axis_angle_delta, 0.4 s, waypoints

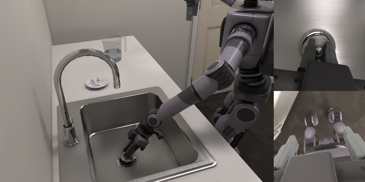R 341 3 1183, 0 0 -100, 0 -100 0, 94. L 365 723 787, 47 32 -82, 57 -82 0, 19. Camera -22 1322 1549, 41 -74 -54, -88 -47 -3

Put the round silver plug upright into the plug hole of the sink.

right position: 0.0 0.0 0.0
left position: 0.4 0.2 -2.0; rotation: -0.14 -0.38 -0.91 0.8; gripper: 0.0
